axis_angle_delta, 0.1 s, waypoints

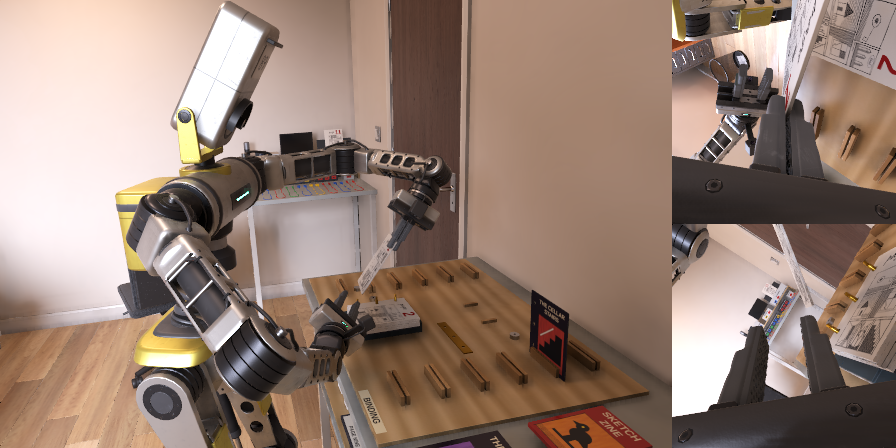R 315 47 138, 12 98 14, 70 1 -71, 26. L 413 164 232, -49 -45 -75, 81 9 -58, 1. Base. Camera 458 -945 604, -16 95 -27, 99 15 -5

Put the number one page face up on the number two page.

right position: 0.0 2.4 0.8; rotation: 0.34 -0.94 0.05 2.4
left position: -1.2 -4.5 0.9; rotation: -0.49 0.84 -0.22 6.7; gripper: 0.0
base: 0.0 0.0 0.0
